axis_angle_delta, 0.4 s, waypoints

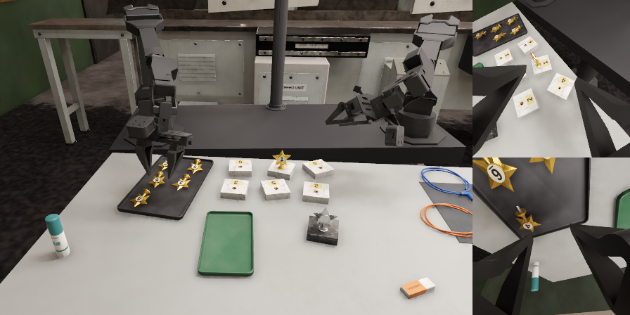R 493 -364 87, 30 -10 -95, 30 95 0, 51. L 387 85 168, -41 -66 -63, -63 70 -33, 66. Camera 1206 -180 526, -87 0 -49, 1 100 0

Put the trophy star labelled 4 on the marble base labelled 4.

right position: -1.3 -4.8 -2.3; rotation: -0.29 -0.67 -0.68 2.5
left position: 2.6 -3.3 -0.4; rotation: -0.18 0.95 0.27 23.0
